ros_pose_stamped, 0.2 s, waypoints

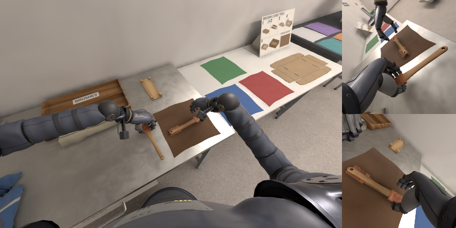R 488 -203 915, 1 0 -100, 93 38 0, 50, tips 15 14 124, 21 79 126, 4 79 125, -13 80 122, -28 82 110. L 448 57 905, 0 0 -100, -31 95 0, 31, tips 16 -23 124, 20 -70 125, 4 -69 125, -12 -68 121, -28 -66 109. Base. Head -9 54. Camera 122 -11 1470, 58 -9 -81, -15 -99 0
right_pose: {position: {x: 0.4876, y: -0.2026, z: 0.9149}, orientation: {x: 0.557, y: 0.830, z: 0.001, w: 0.002}}
right_gripper: {position: 0.0502}
right_thumb: {thumb_x: 0.0151, thumb_y: 0.0140, thumb_z: 0.1238}
right_index: {index_x: 0.0211, index_y: 0.0795, index_z: 0.1258}
right_middle: {middle_x: 0.0038, middle_y: 0.0789, middle_z: 0.1251}
right_ring: {ring_x: -0.0126, ring_y: 0.0801, ring_z: 0.1219}
right_little: {little_x: -0.0278, little_y: 0.0817, little_z: 0.1096}
left_pose: {position: {x: 0.4477, y: 0.0569, z: 0.9053}, orientation: {x: 0.159, y: -0.987, z: 0.001, w: 0.001}}
left_gripper: {position: 0.0309}
left_thumb: {thumb_x: 0.0161, thumb_y: -0.0234, thumb_z: 0.1244}
left_index: {index_x: 0.0204, index_y: -0.0696, index_z: 0.1252}
left_middle: {middle_x: 0.0039, middle_y: -0.0690, middle_z: 0.1250}
left_ring: {ring_x: -0.0124, ring_y: -0.0678, ring_z: 0.1214}
left_little: {little_x: -0.0278, little_y: -0.0656, little_z: 0.1090}
base: {forward: 0.0000, left: 0.0000, turn_left: 0.000}
head: {pan: -0.151, tilt: 0.950}

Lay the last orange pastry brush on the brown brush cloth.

right_pose: {position: {x: 0.4877, y: -0.2026, z: 0.9248}, orientation: {x: 0.559, y: 0.829, z: 0.002, w: 0.001}}
right_gripper: {position: 0.0506}
right_index: {index_x: 0.0211, index_y: 0.0801, index_z: 0.1257}
right_middle: {middle_x: 0.0038, middle_y: 0.0791, middle_z: 0.1251}
right_ring: {ring_x: -0.0125, ring_y: 0.0803, ring_z: 0.1219}
right_little: {little_x: -0.0276, little_y: 0.0809, little_z: 0.1094}
left_pose: {position: {x: 0.4478, y: 0.0569, z: 0.9152}, orientation: {x: 0.158, y: -0.987, z: 0.000, w: 0.001}}
left_gripper: {position: 0.0163}
left_thumb: {thumb_x: 0.0159, thumb_y: -0.0419, thumb_z: 0.1195}
left_index: {index_x: 0.0202, index_y: -0.0604, index_z: 0.1232}
left_middle: {middle_x: 0.0041, middle_y: -0.0643, middle_z: 0.1235}
left_ring: {ring_x: -0.0124, ring_y: -0.0658, ring_z: 0.1214}
left_little: {little_x: -0.0276, little_y: -0.0663, little_z: 0.1090}
